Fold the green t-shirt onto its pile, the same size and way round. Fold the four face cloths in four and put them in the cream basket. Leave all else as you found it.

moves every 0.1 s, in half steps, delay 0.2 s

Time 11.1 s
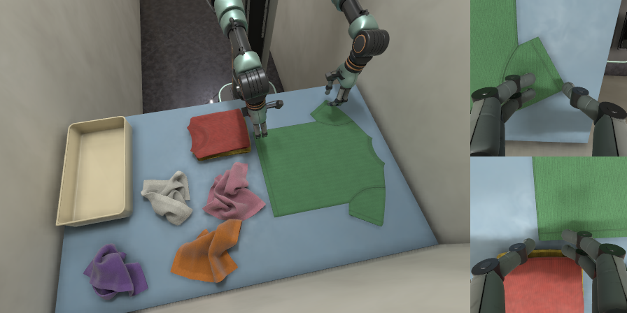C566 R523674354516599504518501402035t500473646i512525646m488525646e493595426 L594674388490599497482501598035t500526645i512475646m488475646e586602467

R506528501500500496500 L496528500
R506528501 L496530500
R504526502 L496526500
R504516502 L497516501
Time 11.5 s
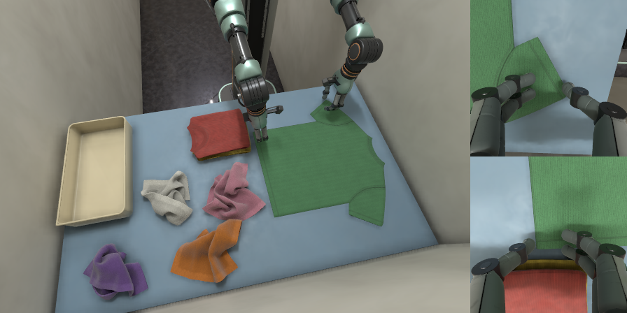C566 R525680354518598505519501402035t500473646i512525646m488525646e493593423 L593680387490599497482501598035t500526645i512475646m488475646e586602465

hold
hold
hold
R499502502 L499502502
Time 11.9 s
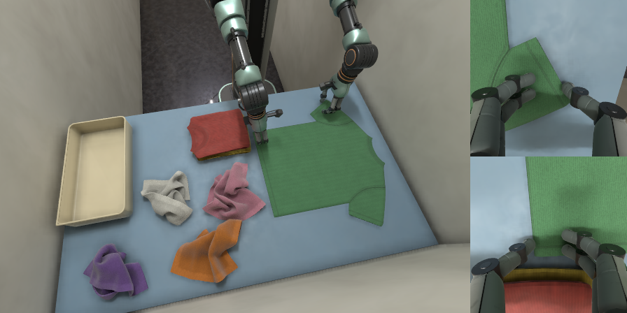C566 R526684354518598504518501402035t500473646i512525646m488525646e493592420 L593684387490599497482501598035t500526645i512475646m488475646e587602464

R499506502 L499506502
R500504500 L500506500
hold
hold
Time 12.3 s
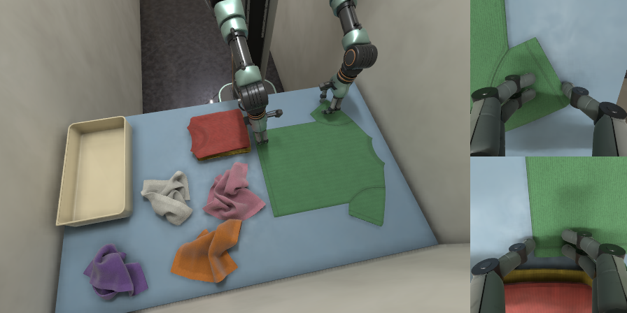C566 R526685354518598504518501402035t500473646i512525646m488525646e493592420 L593685387490599497482501598035t500526645i512475646m488475646e587602463

R498500504
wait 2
R498502504 L499502502
R498506504 L499504502
Rm500501501 L499504502
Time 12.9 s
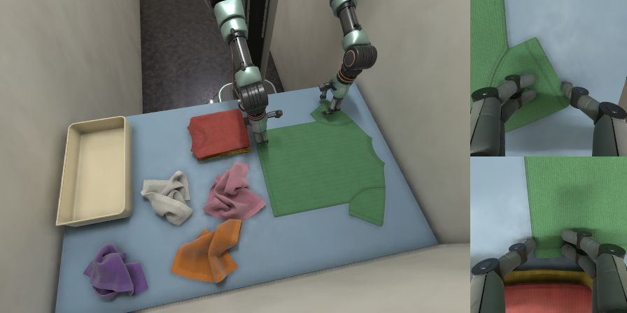C566 R526685354518598504519501402035t500473646i512525646m488525646e493592419 L593686387490599497482501598035t500526645i512475646m488475646e587602463

hold
Lm500499501
Rm500502501
hold
R499506506496500498500 L500502504497500501500
R499506506490500497500m500503502 L500504504494500499500
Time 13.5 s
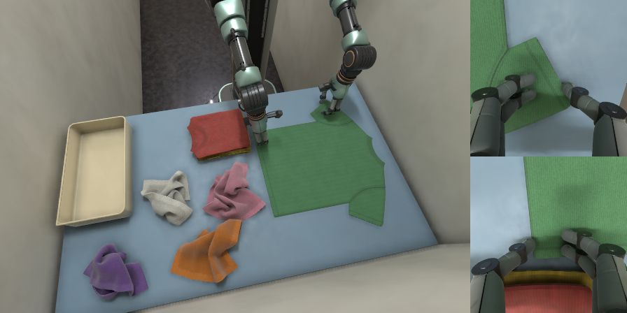C566 R526686354518598504519500402034t500473646i512525646m488525646e493591419 L593686387490599497482502598034t500526645i512475646m488475646e587602463

R498506508486500497500 L499504506492500498500m500498501
R498506508488500498500 L499504506492500498500
R497506505492500498500m500503501 Lm500498501
R499506502 L500504500t500502501
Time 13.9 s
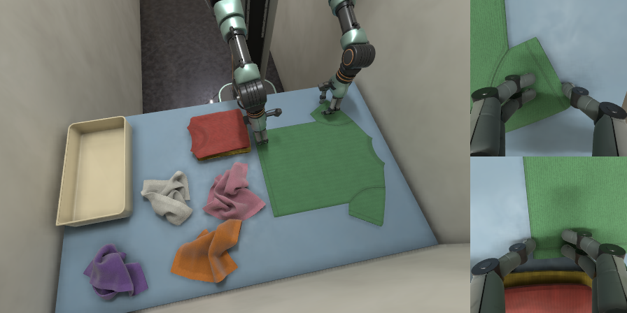C566 R526686354520598497519494402034t500474645i512525646m488525647e492594424 L593686387491599493482506598034t500526645i512475646m488475646e586602465

Rt500497501
Lt500502502
Rt500497501m500500499
Rt500502501i500496500m500494499 Lt500498501i500503500m500505500
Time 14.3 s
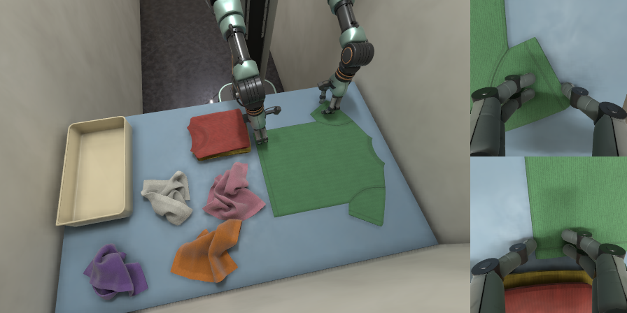C566 R526686355521598494518490402034t500475645i512525646m488527648e492595427 L593686387492599491482507598034t500526645i512475646m488474647e586602466

Rt500503501i500495500m500493499 Lt500496500i500504500m500506499
Rt500504501 L499506502t500495500m500506499
Rt500504500i500495500m500494500 Lt500495500i500504500m500506499
Rt500505500i500495500m500495500 Lt500495500i500504500m500505500
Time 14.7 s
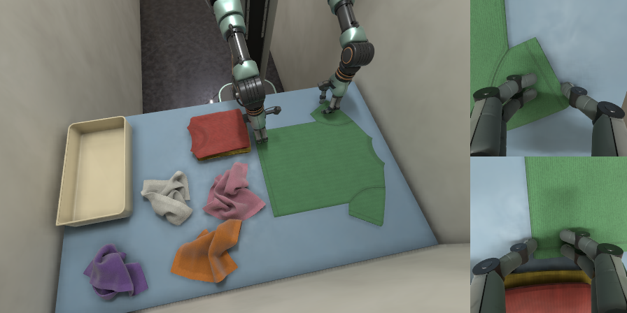C566 R526686355521598495518491402029t500476645i512522646m488523647e492595426 L593686387491599491482507598030t500525645i512477646m488477647e586602466

Rt500505500i500495500m500495500 Lt500495500i500504500m500505500
Ri500495500m500494500 Lt500495500i500504500m500504500
Rt500505500i500495500m500494500 Lt500495500i500504500m500505500
Ri500495500m500494500 Lt500495500i500504500m500505500
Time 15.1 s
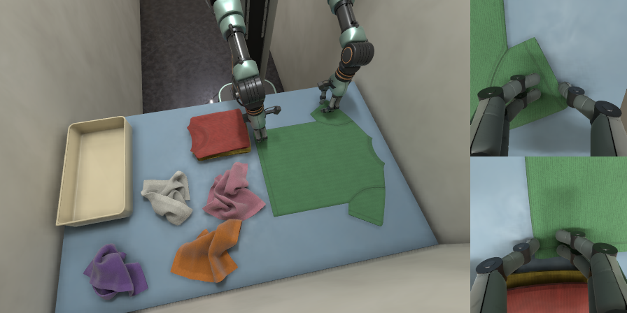C566 R526686355521598495518491402021t500480645i512517646m488518647e492595426 L593686387491599491482507598022t500521646i512482646m488483647e586602466

Rt500505500i500495500m500494500 Lt500495500i500504500m500505500
Rt500504500i500495500m500494500 Lt500495500i500504500m500505500
Rt500504500i500495500m500494500 Lt500495500i500504500m500505500
Rt500504500i500495500m500499500 Lt500495500i500504500m500505500
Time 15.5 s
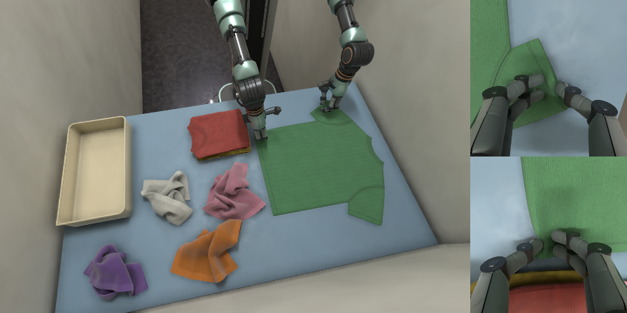C566 R526686354521598494518490402011t500484645i512511647m488513647e492595426 L593686387492599491482507598013t500517646i512486646m488487647e586602466

Rt500504500i500495500 Lt500495500i500504500m500505500
Rt500504500i500495500 Lt500495500i500504500m500505500
Rt500504500i500495500 Lt500495500i500504500m500505500
Rt500505500i500495500 Lt500495500i500504500m500505500
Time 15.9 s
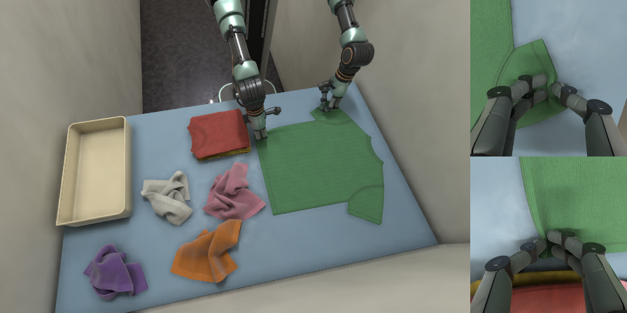C566 R526686354521598493518489402003t500489645i512506647m488511647e492595427 L593686387492599491482508598004t500512646i512490646m488492647e586602467

Rt500505500 Lt500495500i500505500m500505500
Rt500505500 Lt500494500i500505500m500500499
Rt500506500 Lt500494499i500505500m500500499
Rt500506500 Lt500497498i500502499m500502499
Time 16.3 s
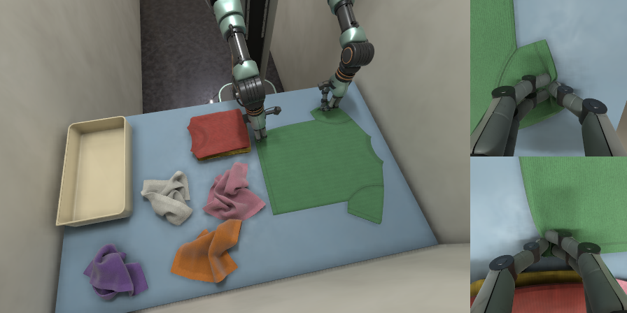C566 R526686354521598493518489402000t500492646i512504648m488512647e492596427 L593686386492599490482508598000t500508646i512494647m488494647e586602467

Rt500507497i500492497m500495499 Lt500487493i500511495m500512496
Rt500518490i500483491m500485494 Lt500477486i500519490m500521491
Rt500527481i500475485m500477489 Lt500470480i500525486m500526487
Rt500529480i500473484m500476488
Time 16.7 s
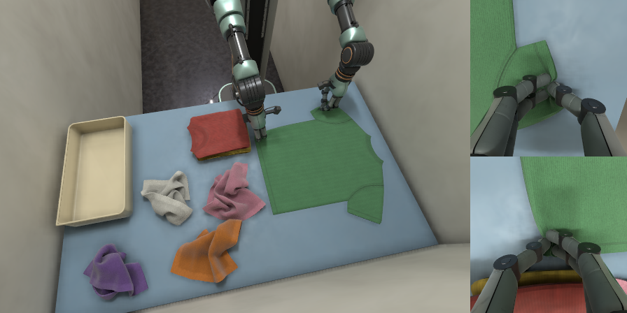C566 R526686354521598494518490402000t500494646i512504649m488511647e492596427 L593686387492599490482508598000t500506646i512494647m488494647e586602467

Rt500525482i500479487m500477489 Lm500525487
Rt500524484i500482489
hold
hold
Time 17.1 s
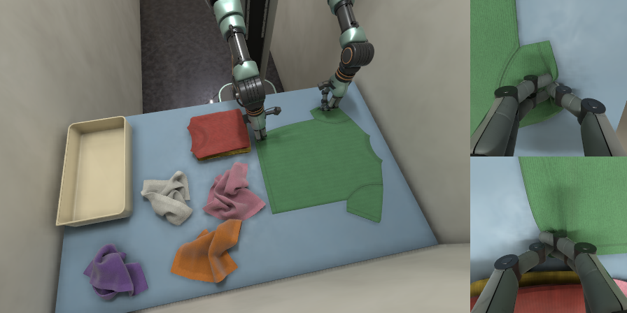C566 R526686354521598493518489402000t500500643i512496644m488509646e492596427 L593686387492599490482508598000t500506646i512496647m488494646e586602467

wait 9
R498496508 L498496508
R497488510 L497488510
R497480510 L498480508
R498474508t500519488i500486492m500482491 L497476510
R498476508t500513492i500490495m500487494 L498476508
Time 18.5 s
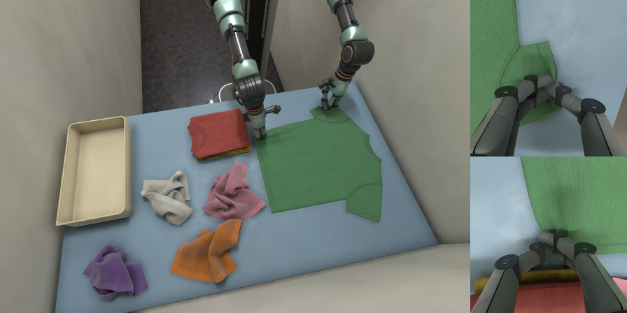C566 R526685355521598494518490402000t500500643i512496644m488509646e492596429 L592685388492599491482508598000t500506646i512496647m488495647e585602468

R498478508t500509495i500493497m500490496 L498478508
R499476506 L499478506
R499478506 L499480506
R500486504 L500486504
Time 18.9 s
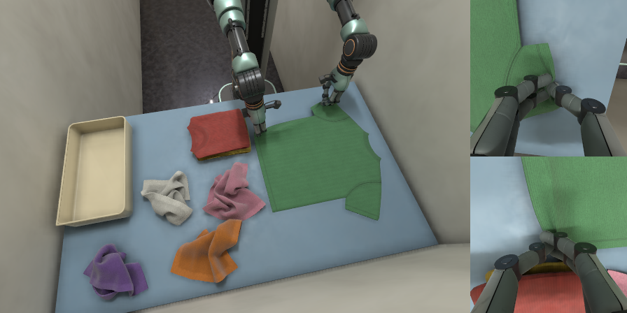C566 R525680356521598494518490402000t500499643i512497645m488508646e492598432 L592680389491599491482508598000t500506646i512496647m488495647e584603470

hold
hold
hold
R499498502
hold
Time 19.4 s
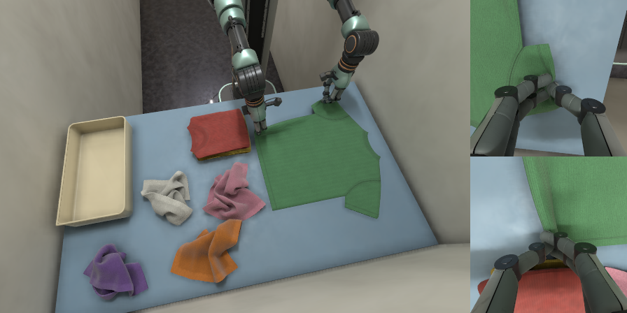C566 R525678357521598494518490402000t500499643i512497646m488508646e492598434 L592678389491599491482507598000t500506646i512496647m488495647e584603472

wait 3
R498498512 L498498512499498502500
R495498522501500498500 L495498522
R496498528 L494498528498500504500
R495498527500498496500 L494498528498500504500
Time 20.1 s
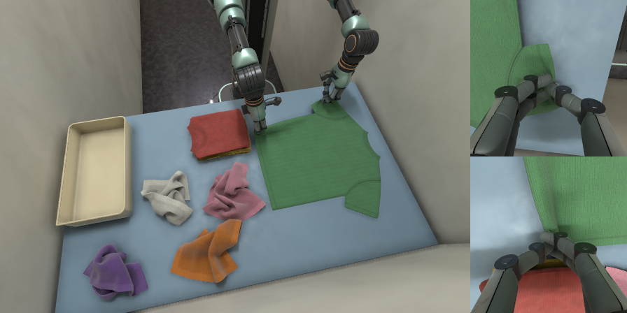C566 R525678358521598494518490402000t500499643i512497646m488508646e492598435 L592678391491599491481508598000t500506646i512496647m488495647e584603473

R495500527 L495498529
R493500526499498497500 L495498527501498503500
R495498525502500496500 L493500526500498504500
R495498525502500496500 L495500527
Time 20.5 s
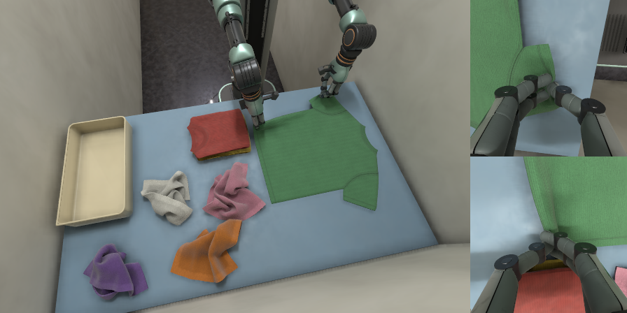C566 R524678364523597495519490402000t500499643i512497646m488508646e491600441 L591678397489599490481508598000t500506646i512496647m488495647e583603479

R495498525 L495498527498500504500
R494500528499498497500 L494498528
R495498527500498496500 L494498528500498504500
R495498527 L494500528
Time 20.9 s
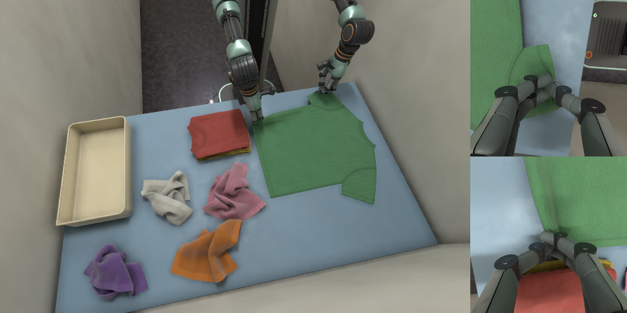C566 R523678369525597495519490402000t500499643i512497646m488508646e490601446 L589678402486598489480508598000t500506646i512496647m488495647e583603484

R495498525502500496500 L495498527
R495500525 L495500527499500502500
R495500527500498496500 L495498527498500504500
R495498527 L496498528500498504500
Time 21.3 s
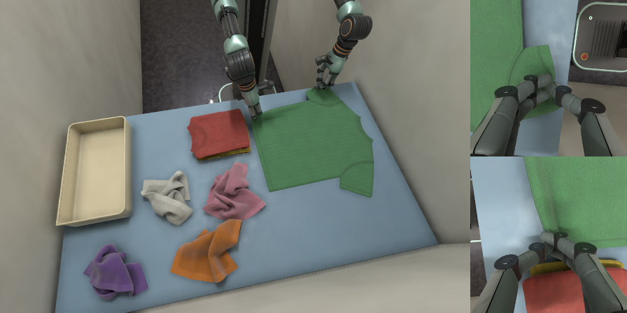C566 R522678374528596496520491402000t500499643i512497646m488508646e488602451 L588678407485598489479508597000t500506646i512496647m488495647e582602489

R495498527 L496498528
R495498525501500498500 L495500527500500504500
R495500525502500496500 L493500526498500504500
R495500527500498496500 L495498527499498502500
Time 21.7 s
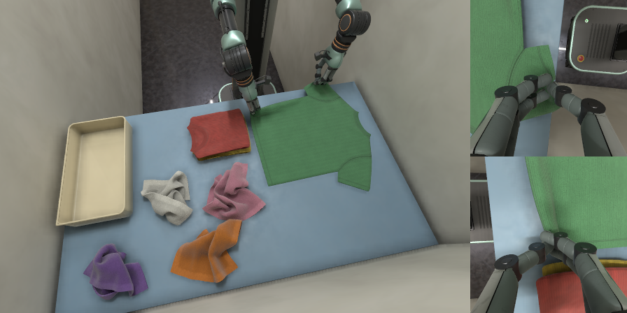C566 R521678379530595497520490403000t500499643i512497646m488508646e487602456 L587678413482598489478507597000t500506646i512496647m488495647e582601495

R495498527500498496500 L495498527501498503500
R495498527 L494498528500500504500
R495498527502500496500 L494498528498500504500
R495498525 L495500527
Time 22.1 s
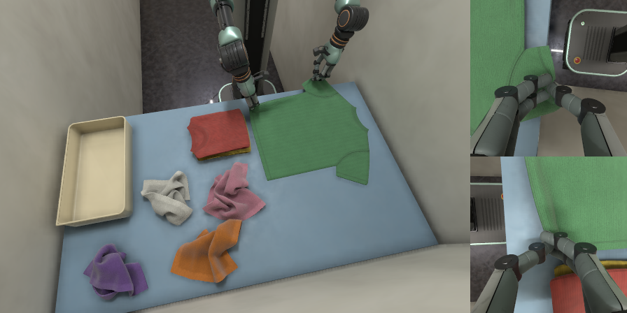C566 R520678384532595497521490403000t500499643i512497646m488508646e485603461 L586678418480597488477507597000t500506646i512496647m488495647e582600500

R496500516 L498500517499498502500
hold
hold
hold
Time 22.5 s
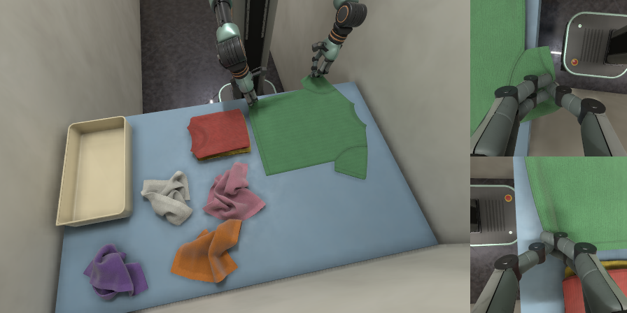C566 R519678389534594498521491403000t500499643i512497646m488508646e484602465 L585678422478597487476508597000t500506646i512496647m488495647e582599504

hold
R499498502498498499500
L499498502
R499498502500500500500
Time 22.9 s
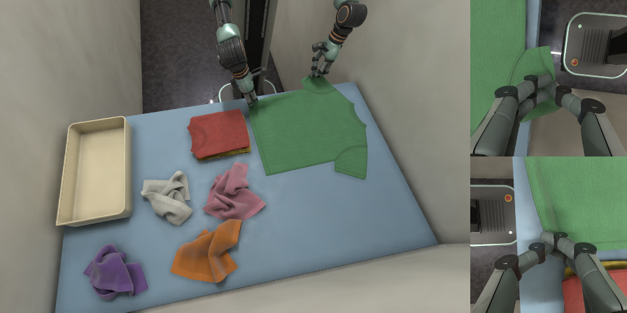C566 R519678388534594498521491403000t500499643i512497646m488508646e484602465 L585678422478597487476507597000t500506646i512496647m488495647e583599505

hold
hold
hold
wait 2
R498496508 L498496508
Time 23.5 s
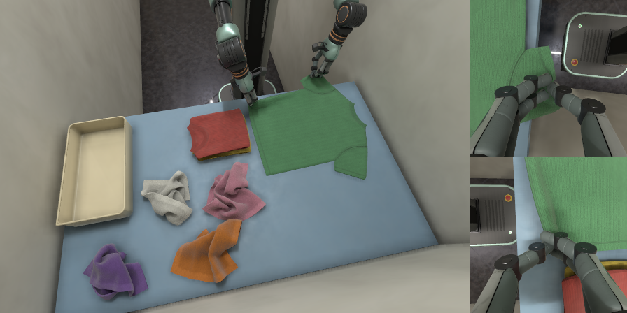C566 R519678388534594498521490403000t500499643i512497646m488508646e484602465 L585678422478597487476507597000t500506646i512496647m488495647e583599505

R497494514503500499500 L497492514502502501500
R495494518504500500500 L498490517
R495496518506498501500 L498490517503500499500
R495496518504498500500 L496490516
R495494518505500498500 L496490516502500501500
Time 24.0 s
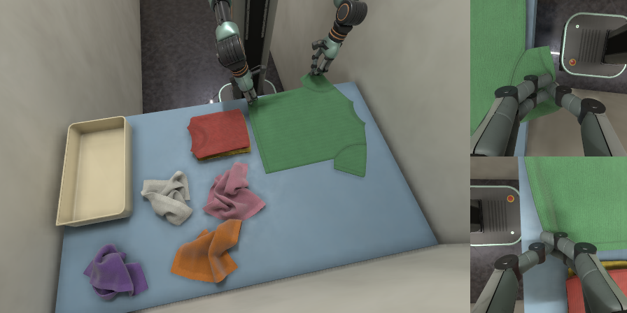C566 R519677391534594500521492403000t500499643i512497646m488508646e484602466 L585677424478597488477507597000t500506646i512496647m488495647e582598506

R495494518505500498500 L496490516504500502500
R497494514504498500500 L497490514
R497496510
R500498504
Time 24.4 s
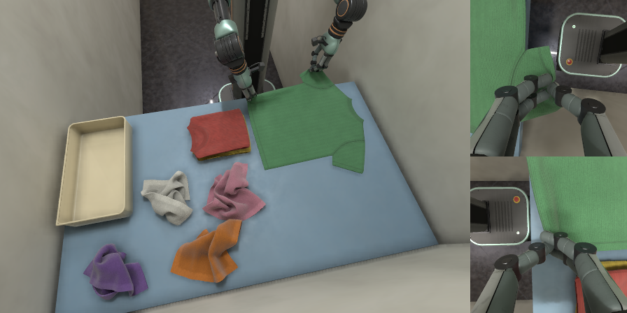C566 R518676394534594504522496403000t500499643i512497646m488508646e483602468 L584675427478597490477505597000t500506646i512496647m488495647e582597508

L499498502
hold
hold
hold
hold
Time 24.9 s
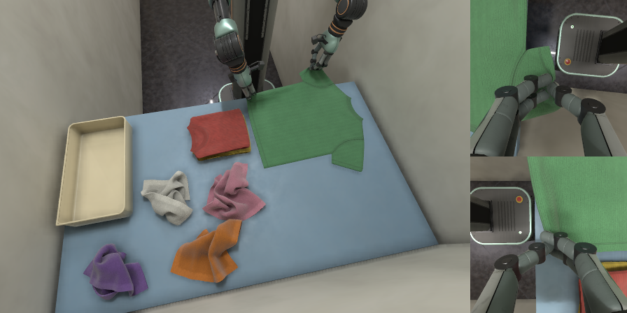C566 R518676395534594505523497403000t500499643i512497646m488508646e483602468 L584674428478597491477504597000t500506646i512496647m488495647e581597509

hold
R500494496506500501500 L502484492504502500500
R502490492513498505500 L504468484510502503500
R502490488516498504500 L506462476511502504500
R504492489516498504500 L506468476512500502500
R502490488515496506500 L505468473511500501500
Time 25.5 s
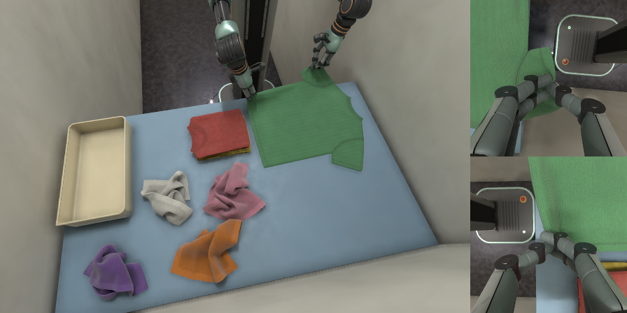C566 R518675394532594511523503403000t500499643i512497646m488508646e484602465 L584670426476597495477499597000t500506646i512496647m488495647e582598506

R502490488515496506500 L505470475510502503500
R503492486516498504500 L506472472511502504500
R504492484516498504500 L507478470512502502500
R504492484517496507500 L507482467512502502500
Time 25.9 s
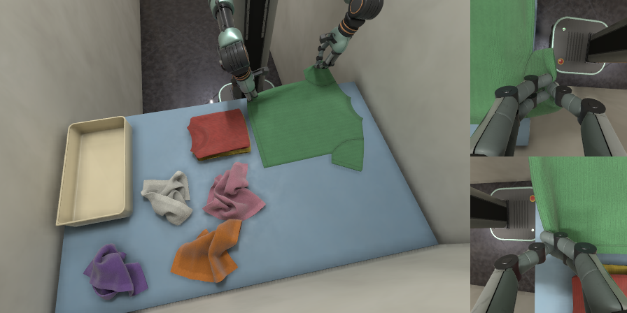C566 R519673391528593522525515404000t500499643i512497646m488508646e485603456 L585664421474597503478491597000t500506646i512496647m488495647e584601498

R504494484517496507500 L507482467512502502500
R505494482517496507500 L508482465513502500500
R503494481517498507500 L508484465513502500500
R504496480518498505500 L508486461512502502500
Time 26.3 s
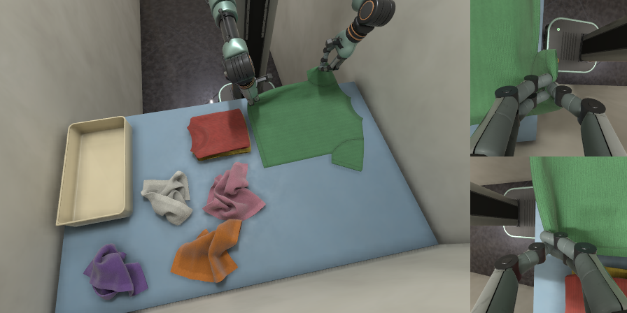C566 R520672388523591534526528408000t500499643i512497646m488508646e487601445 L587660414473595513480482596000t500506646i512496647m488495647e587603486

R504498480518496505500 L510488457512502502500
R505498478517496507500 L510492457512500500500
R507496479515498506500 L509492459512500500500
R505496487510498503500 L505494473
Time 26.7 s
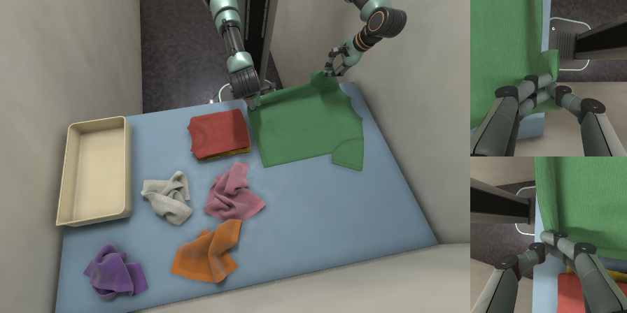C566 R521672384518587547527541413000t500499644i512497646m488508646e489598432 L589658405472594522481472594000t500506646i512496647m488495647e590603472

hold
L500498504
hold
hold
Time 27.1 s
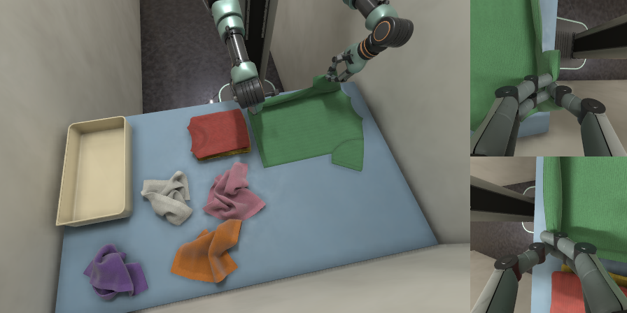C566 R521671381516584552527547416000t500499644i512497646m488508646e491594422 L590657400472593526481468593000t500506646i512496647m488495647e591602464

hold
L500500500
R500500500 L500502500
L499500502
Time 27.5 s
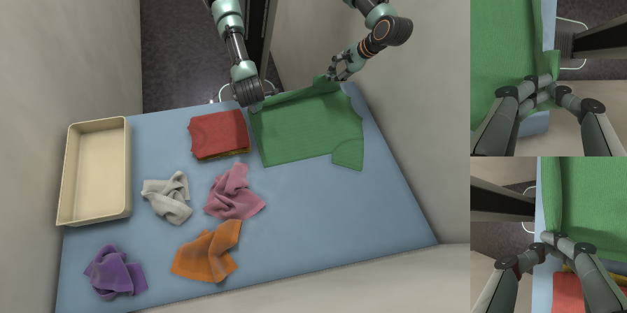C566 R521671381516584552527547416000t500499644i512497646m488508646e491594423 L590657400472593526481469593000t500506646i512496647m488495647e591602464

hold
hold
hold
hold
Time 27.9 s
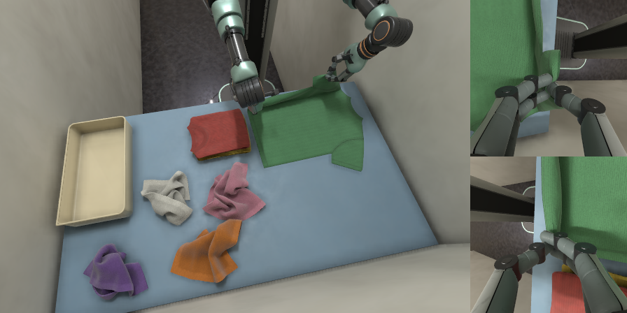C566 R521671381516584552527547416000t500499644i512497646m488508646e491594422 L590657400472593526481469593000t500506646i512496647m488495647e591602464

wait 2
R497498505 L498498504 B501500500
R498498508 L498498508 B503500500
R496498511 L496498511 B504501500
R498498512 L495500513 B506501500
R496498516 L496500516 B507501500
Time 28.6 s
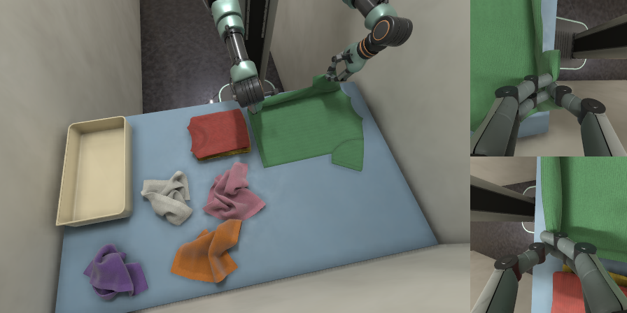C566 R521671381516584552527547416000t500499644i512497646m488508646e491594423 L590657401472593526481469593000t500506646i512496647m488495647e591602464

R494498519 L497498519 B509501500
R492500523 L493498521 B510501500
R491498525 L491498525 B512501500
R493498526 L490498526 B513501500
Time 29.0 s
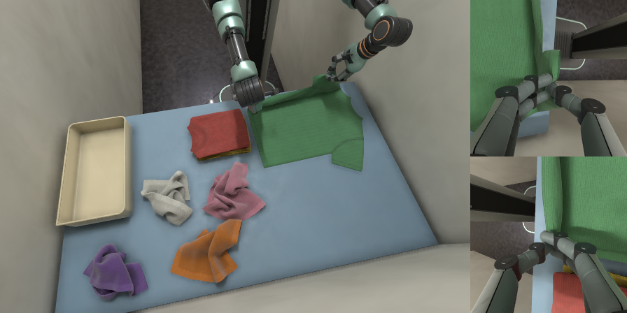C566 R521671382516584552527547416000t500499644i512497646m488508646e492596424 L590657401472593526481469593000t500506646i512496647m488495647e591602464

R491498529 L491498529502500501500 B514502500
R490500531 L490500531 B514502500
R489500533 L492498532 B515502500
R491498534 L491498534 B516502500
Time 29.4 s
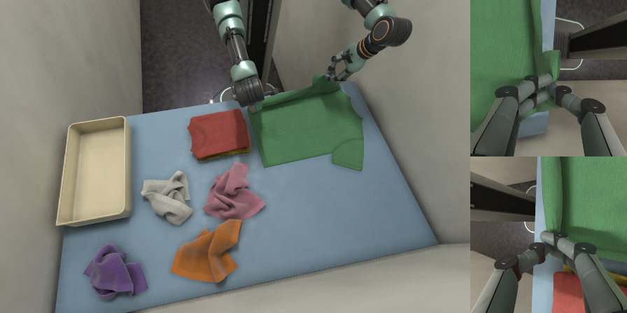C566 R521671382516584552527547416000t500499644i512497646m488508646e492598425 L590657401472592526481468593000t500506646i512496647m488495647e591603464

R490498535 L488498534 B516502500
R490498535 L488498534 B517502500
R488498534 L488498534 B517502500
R489498533 L488500534 B517502500
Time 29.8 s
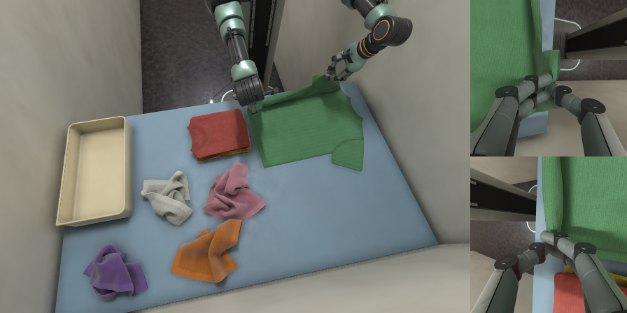C566 R521671382516584552527547416000t500499644i512497646m488508646e493601426 L590657401472592526482468593000t500506646i512496647m488495647e591603464

R489500533 L489500533 B516502500
R490500535 L490498535 B516502500
R491498534 L491498534 B515502500
R489498533 L490498531 B515502500
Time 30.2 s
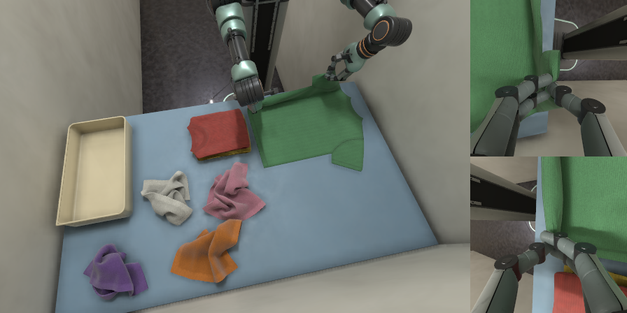C566 R521671382516584552527547416000t500499644i512497646m488508646e494602427 L590657401472592526481468593000t500506646i512496647m488495647e590603464

R490498531 L491498529 B514502500
R490500526 L492500527 B513502500
R493498526 L493500526 B512502500
R492498523 L492498523 B511501500
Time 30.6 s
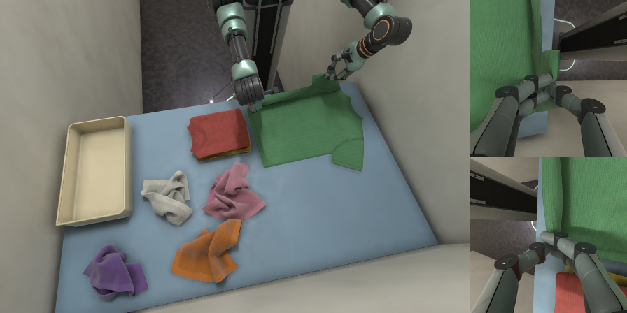C566 R521671383516584552527547416000t500499644i512497646m488508646e495603428 L590657402472592526481468593000t500506646i512496647m488495647e589602464

R493498521 L492498523 B510501500
R493500517 L492498519 B508501500
R495500513 L494498515 B507501500
R498498512 L498498512 B505501500
